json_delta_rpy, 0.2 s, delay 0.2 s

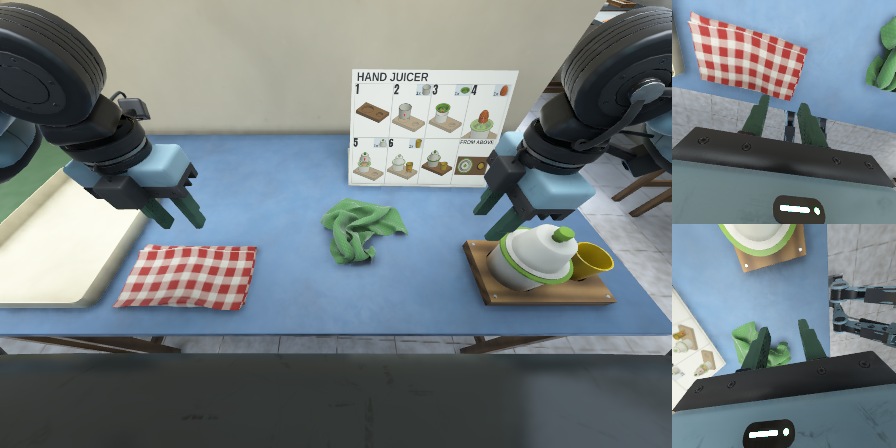R 403 -242 211, 0 0 -100, -100 1 0, 40. L 403 244 213, 0 0 -100, 1 -100 0, 41. Base. Head 0 54. Camera 190 0 494, 59 0 -81, 0 -100 0

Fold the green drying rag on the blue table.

{"left": {"position": {"x": -0.5, "y": -25.1, "z": -10.8}, "rotation": {"roll": 0.0, "pitch": -2.5, "yaw": 0.0}, "grip": 0.26}}
